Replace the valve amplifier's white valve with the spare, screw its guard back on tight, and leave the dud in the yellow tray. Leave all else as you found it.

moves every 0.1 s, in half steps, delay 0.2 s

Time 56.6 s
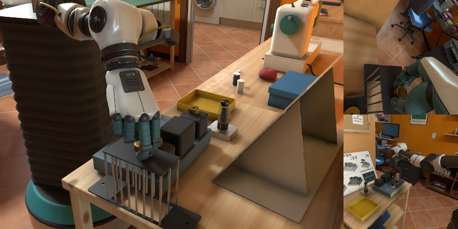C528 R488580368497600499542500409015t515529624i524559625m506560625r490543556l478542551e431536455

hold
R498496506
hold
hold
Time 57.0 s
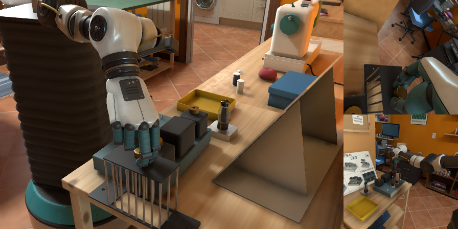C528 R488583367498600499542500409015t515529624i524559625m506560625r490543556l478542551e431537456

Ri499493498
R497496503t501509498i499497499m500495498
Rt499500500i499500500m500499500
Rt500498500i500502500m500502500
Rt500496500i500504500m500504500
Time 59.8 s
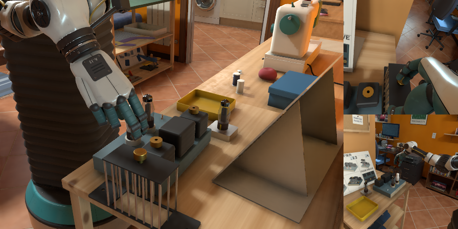C528 R481572378523594526559508419050t515514625i524579625m506580625r490540566l479539559e404538445

R469520557530484466500
R471522551525486467500
R470524547523488466500
R470526547521488465500
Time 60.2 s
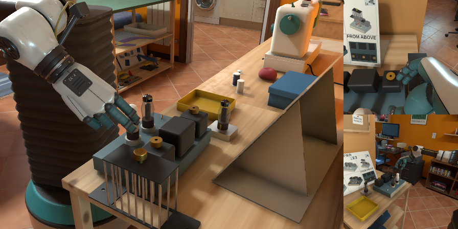C528 R475576390538579549570510429050t515514625i524579625m506580625r490540566l479539559e383529440

R471526545518488464500
R477518532511492470500
hold
R495498507
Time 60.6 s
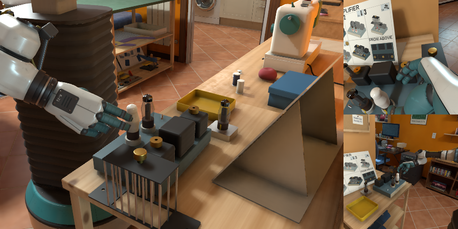C528 R470581399550561562577502436050t515514625i524579625m506580625r490540566l479539559e376524440

hold
hold
R513508517
R524522532
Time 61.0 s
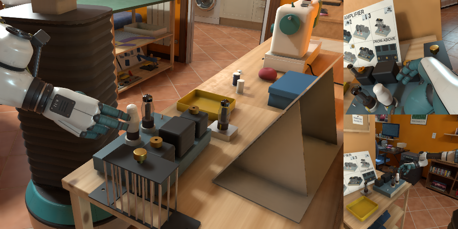C528 R469582400552558563578500437050t515514625i524579625m506580625r490540566l479539559e375525440

R530528539503500499500
R528524534
R523522530
R518516526
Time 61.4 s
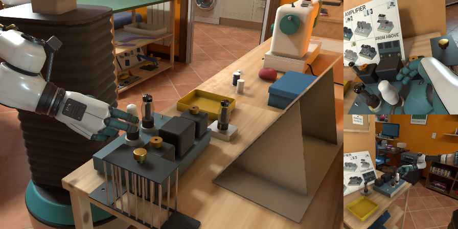C528 R474586405552557564578500437050t515514625i524579625m506580625r490540566l479539559e376529441

R511508517
hold
hold
hold
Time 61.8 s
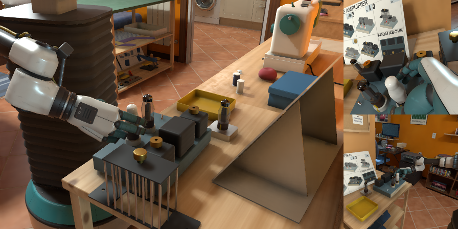C528 R477590409552557564578500437050t515514625i524579625m506580625r490540566l479539559e376534443

hold
hold
R499498502
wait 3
Rt500506500i500495500m500495500
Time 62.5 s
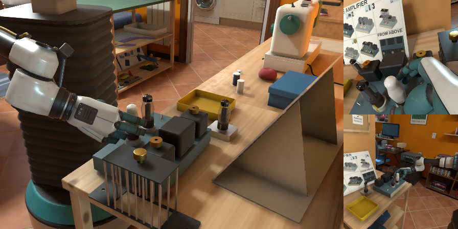C528 R477590409552557564578500437050t515514625i524579625m506580625r490540566l479539559e377534443

hold
Ri500495500m500495500
Rt500505500i500495500m500495500
Rt500504500i500496500m500495500
Rt500504500i500496500m500495500
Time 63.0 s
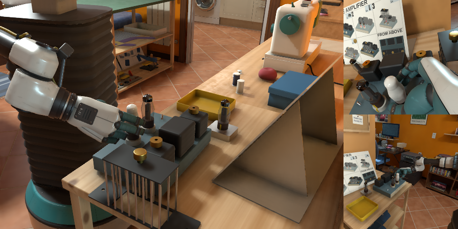C528 R477590409552557564578500437040t515519625i524574625m506574625r490540566l479539559e377534443

Rt500504500i500496500m500495500
Rt500505500i500496500m500495500
Rt500505500i500498500m500495500
Rt500506499i500498500m500497499
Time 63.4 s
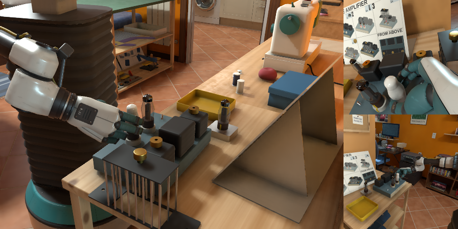C528 R477590409552557564578500437029t515524625i524570625m506568625r490540566l479539559e377534443

Rt501519494i499491497m500492496r500500498l500501499
Rt503531488i498485495m499486493r500500497l500500497
R501492503t504534486i498483495m499484493l501500497
R499484502t504534486i498482495m499483493r500500497l501501497
R499478502r500500497l501501498
R501476503l500500498
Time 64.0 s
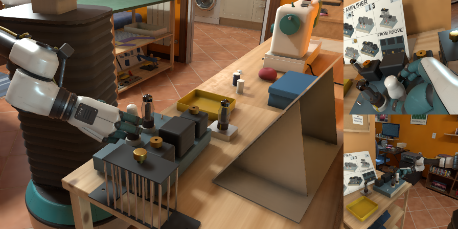C528 R477590409552557564578500437024t515527624i524568625m505566625r490540563l479539557e377534443

R507466505496498500500r500500497l500500498
R512448507491496501500
R526436512478488501500
R542430520464478500500i497482494r500501498l500501498
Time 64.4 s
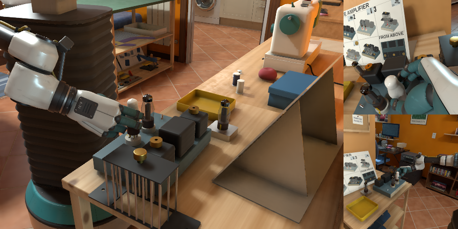C528 R478586409552558563578500437024t515528624i524568625m505566625r490540560l479539554e376530442

R554436528456472499500
R555446535452470497500
R554460543452470497500r499501499l500501499
R554470550452468497500
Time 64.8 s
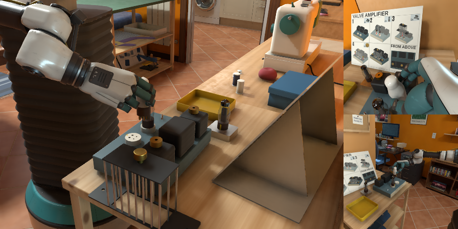C528 R485574412544571556585487450024t515528624i524568625m505566625r491541558l479540552e377525440

R553484558454466498500
R552494566454466498500r500501499
R552504572455466496500
R550514578455466496500
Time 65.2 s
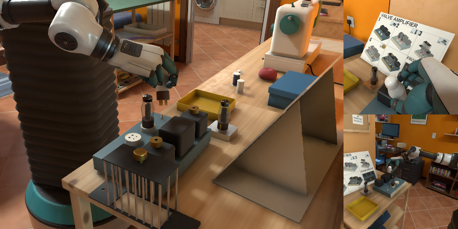C528 R495569421535585539593473477024t515528624i523568625m505566625r490542557l478541551e384535443

R546522583455464496500
R545530587455464496500
R545538591455464496500
R545544593456464497500
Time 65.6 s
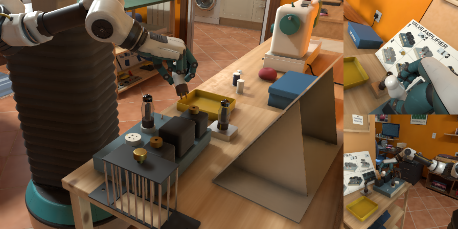C528 R505572435530594518594468510024t515528624i523568625m505566625r490542556l478541551e395551452

R542548594456464497500
R540550594455466496500
R540552594455466496500
R540554594455464496500
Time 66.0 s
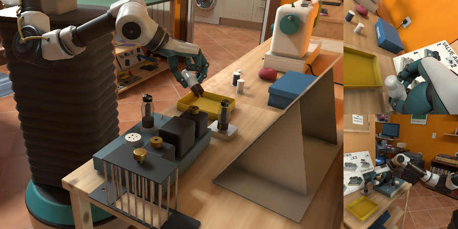C528 R514582453531595496587473542024t515528624i523568625m505566625r490542556l478541551e408566469

R539554591455464496500
R539554591455466496500t503533487r500501500
R531542573465472498500
R515520540481484499500
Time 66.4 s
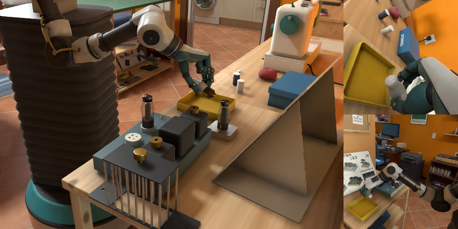C528 R523593470538589475572488568024t515528624i523568625m505566625r490542556l478541551e419575493

R503500510494496500500
hold
hold
R498520499499500497500
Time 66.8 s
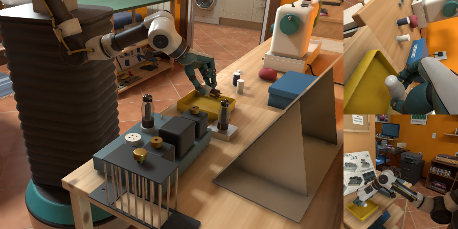C528 R527599479542584466563500578024t515528624i523568625m505566625r490543556l478541551e423576505

R499542497497500497500
R497546497
R498530499
R497518501498502499500
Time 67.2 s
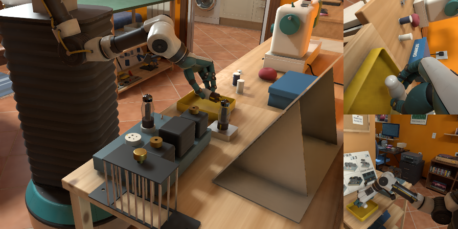C528 R527603479543583465563500578024t515528624i523568625m505566625r490543556l478541551e422577506

R499514504
R499506504
hold
hold
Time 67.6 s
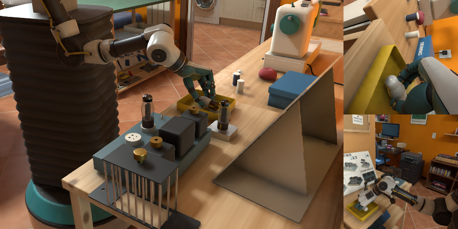C528 R527608478543583464564500577024t515528624i523568625m505566625r490543556l478541551e421578506

Rt501525491i498486496m500488496
Rt500509498i499495499m500496499
Rt500499500i500501500m500501500
Rt501497500i500503500m500503500
Rt501496500i500505500m500505500
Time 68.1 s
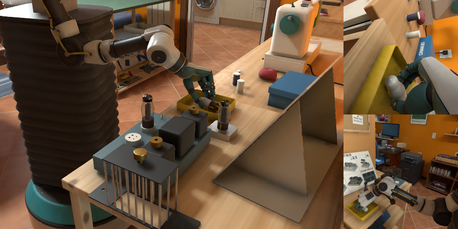C528 R527609478543583464564500577025t515527624i523568625m505566625r490543556l478541551e421578507

Rt500486500i500513500m500514500r500498503l500500503
R499496502t500488500i500510500m501510500r500497504l500499503
Rt500493500i501505500r500498506l501498506
Rl500499503
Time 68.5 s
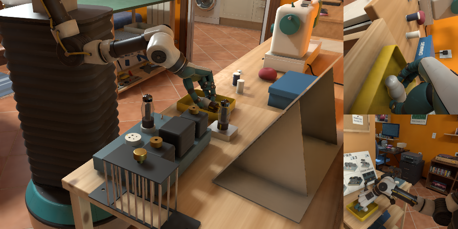C528 R527609478543583464564500577038t515521625i523575625m505573625r490543557l478541551e421578506

hold
Ri500499500r500500502l500500502
Rr500500502
Rr500500502
Rr500500502l500500502
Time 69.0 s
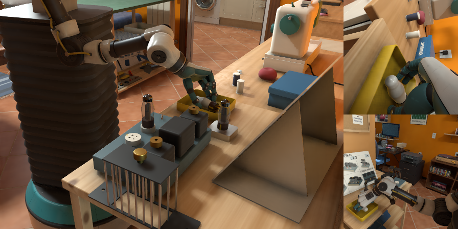C528 R527609478543583464564500577050t515514625i524580626m506579625r490540563l478540557e421578506

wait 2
R497468503l501499501
R496440499500498500500
R503424474504496506500
R512428445508494514500
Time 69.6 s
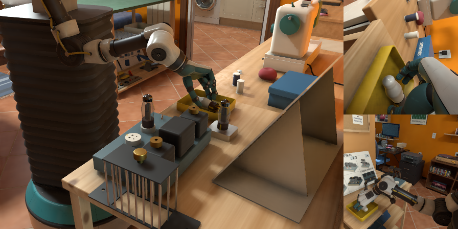C528 R526605478543583464564500577050t515514625i524579626m506579625r490540566l479539560e421578506

R520428418512492519500
R521430408515492523500
R521432403513494522500
R519438403512494519500
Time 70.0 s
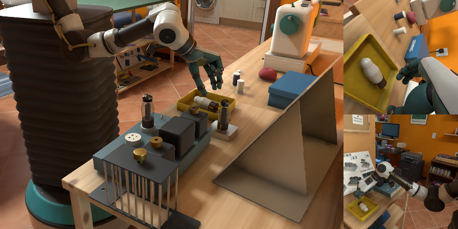C528 R529592466537588471560502580050t515514625i524579626m506579625r490540566l479539560e429570494

R519452403511496510500
R518468404
R512484434503500499500
R505490470
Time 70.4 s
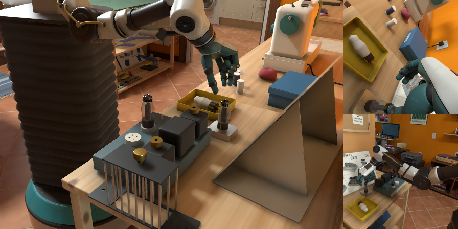C528 R534582447527594480557501582050t515514625i524579626m506579625r490540566l479539560e443551478

hold
hold
hold
hold
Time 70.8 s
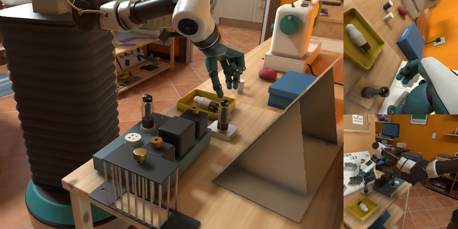C528 R535581440528594480557500582050t515514625i524579626m506579625r490540566l479539560e447542474

R498518506501500498500
R498540506
R497558508
R499560504
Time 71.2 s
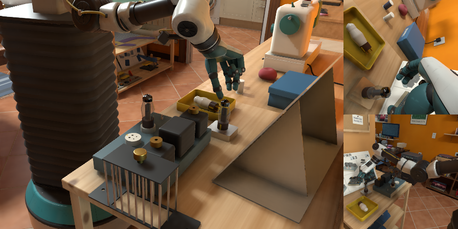C528 R535583440528594481557500582050t515514625i524579626m506579625r490540566l479539560e447542474

R499554504
R499540504
R499520504
R497504503
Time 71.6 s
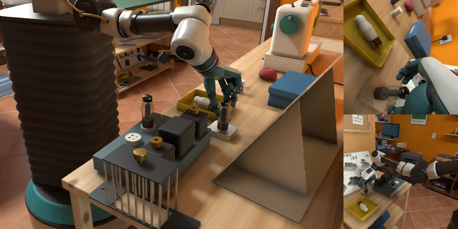C528 R535595441528594481557500582050t515514625i524579626m506579625r490540566l479539560e447543476

hold
hold
hold
hold
Rt500505500i500495500m500495500
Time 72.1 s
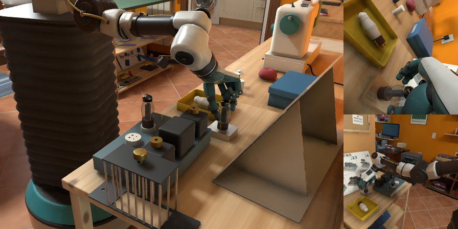C528 R535597441528594481557500582050t515514625i524579626m506579625r490540566l479539560e447543476

hold
Rt500505500i500495500m500495500
Rt500504500i500494500m500495500
Rt500504500i500494500m500495500
Rt500504500i500494500m500495500
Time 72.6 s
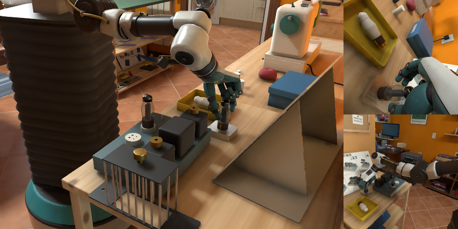C528 R535597441528594481557500582040t515519625i524574626m506574625r490540566l479539560e447543476

Rt499505500i500494500m500495500
Rt499505500i500494500m500495500
Rt500502500i500494500m500495500
Rt501507498i499496499m500497499l500500499
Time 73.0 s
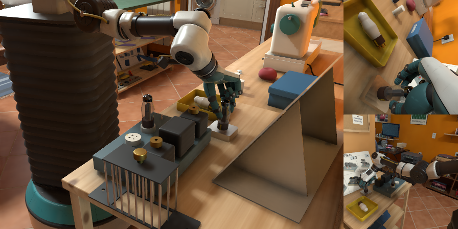C528 R535597441528594481557500582029t515523625i524567626m506568625r490540566l479539560e447543476

Rt502521494i498491497m500492497r500500498l500500498
Rt503534488i497486495m500487494r500500497l501500497
R497494503t504536486i497483494m499485493
R497486503i498481493m499483492r500500497l501501497
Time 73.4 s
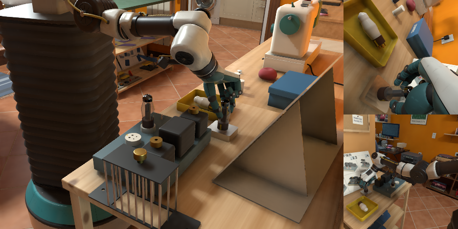C528 R535597441528594481557500582026t515525624i524565626m506566625r490540565l479539559e447543476

R497476503i498481493r500500497
R497466501l500500498
R492458497500502500500r500500497l500500498
R485438484503520499500
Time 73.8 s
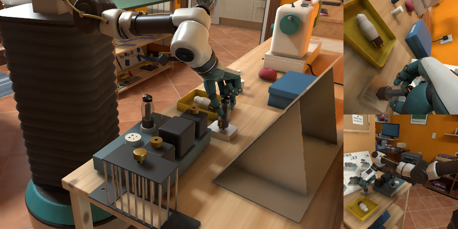C528 R535595441529594481557500582024t515526624i525565626m505566625r490540561l479540555e447544476

R474420473506538500500r500501497l500501498
R463410463507552498500
R453416459505556498500
R444428454503558499500r499501498l500501498
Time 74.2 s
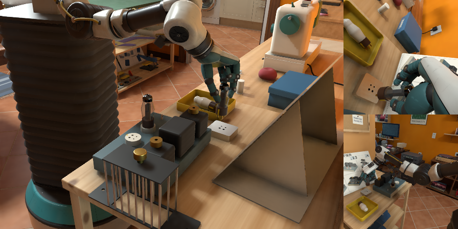C528 R532582436525594478570498571024t515526624i525565626m505566625r491541558l479540553e442547473

R438438454503556499500
R429452455502558501500
R420464456500558500500t503534486r500502499l500501500
R413480457498558499500
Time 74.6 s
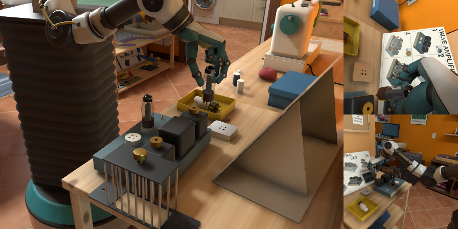C528 R520569426516595472592495538024t515526624i525565626m505566625r490542556l478541551e430553467

R408492460497558501500
R405508467499558502500
R404518471499558504500
R404530477499558504500
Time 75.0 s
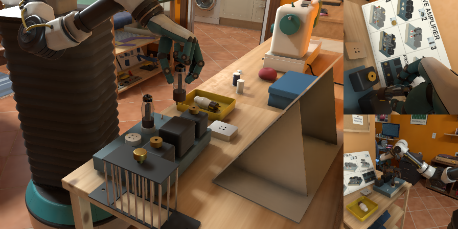C528 R502566417503594467600496498024t515526624i525565626m505566625r490543556l478542551e414556461

R411536482500556504500
R428544488500546504500
R450548492500532504500
R471552498500518504500
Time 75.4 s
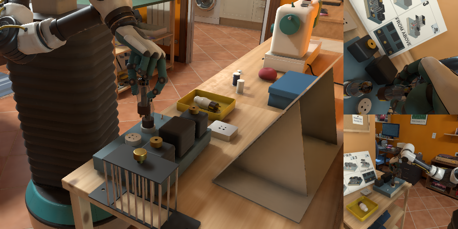C528 R483573412489594469592498460024t515526624i525565626m505566625r490543556l478542551e397557457

R487548501
R497530503
hold
R499498502
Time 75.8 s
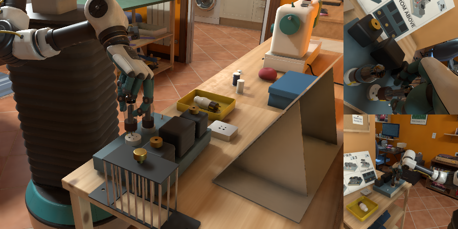C528 R477583411483594471587500450024t515526624i525565626m505566625r490543556l478542551e392560460

hold
hold
R503500503497506497500
R505504504496510494500
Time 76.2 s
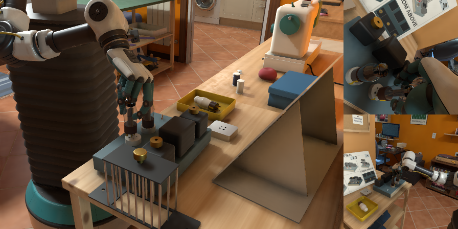C528 R477584411483594470587500450024t515526624i525565626m505566625r490543556l478542551e391561460

R505506504496508494500
R501504503
R499504502
R499504502
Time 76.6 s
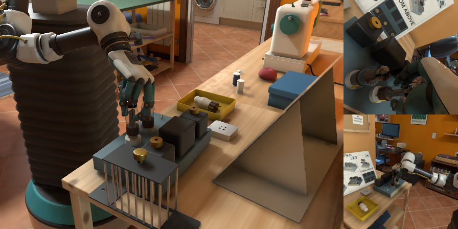C528 R478585411485594469584496446024t515526624i525565626m505566625r490543556l478542551e392563463

R499502502
hold
hold
R499502502
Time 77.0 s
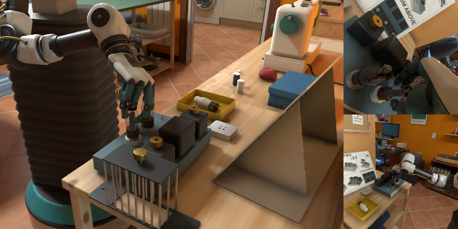C528 R478587411485594469584496446024t515526624i525565625m505566625r490543556l478542551e392564463

R499508502t504534487i496480493
R499512502
R499514502
R499520502
R497526501
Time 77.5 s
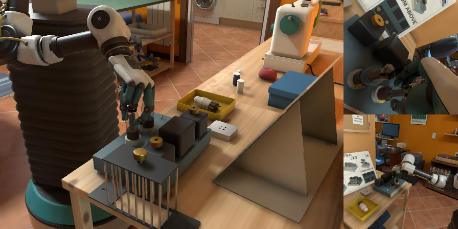C528 R478588411485594469584496446024t514526624i524565626m505566625r490543556l478542551e392564464

R498532499
R498536499t506535486i498482493
R498536499
hold
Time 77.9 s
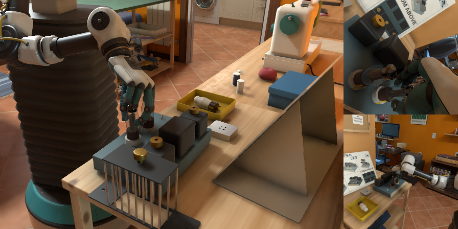C528 R479588411486594468584494446024t513526624i523564625m505566625r490543556l478542551e392565465

R496534499
hold
hold
R496524500
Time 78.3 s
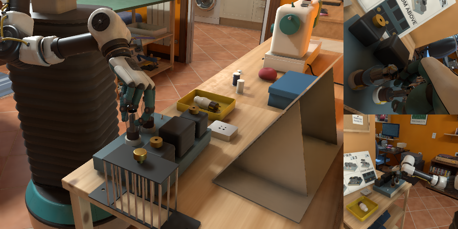C528 R479589411486593467584494446024t512525624i524563625m505565624r490543556l478542551e393565465

R496514500
R496506499
R496498500
R497492501
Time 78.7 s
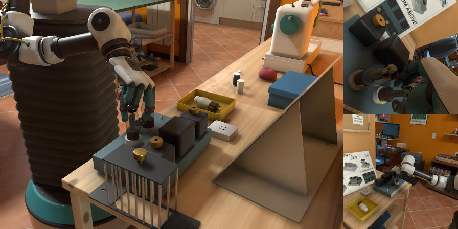C528 R479589411485594468584495446024t512525624i524563625m505566624r490543556l478542551e393565465

R497488501
hold
hold
Rt503527491i497487496m500488496
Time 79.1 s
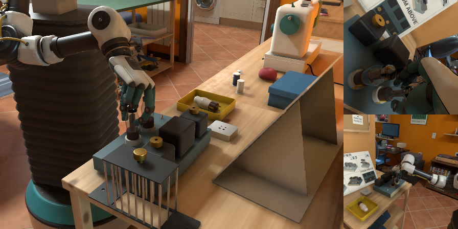C528 R479588411485594469584496446024t513525624i525563625m505566624r490543556l478542551e392564464

R497492501t501509498i499495499m500496499
R497494501t500499500i500501500m500501500
R497496501t500497500i500503500m500503500
R497498501t500495499i500504499m500504499
R499500502t501487500i500515500m500514500r500498504l501498503
Rt501490500i499516499m500511500l500499503
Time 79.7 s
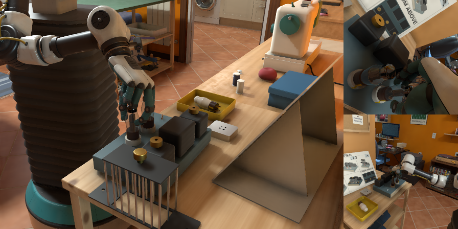C528 R478588411485594469584496446029t514523624i525566626m506568625r490543556l478542551e392564464

Rt501494501i499510500m500507501r500498507l501498505
R499496502t501500500i499501500r500500504l500499503
Rr500500502
Rr500500502l500500502
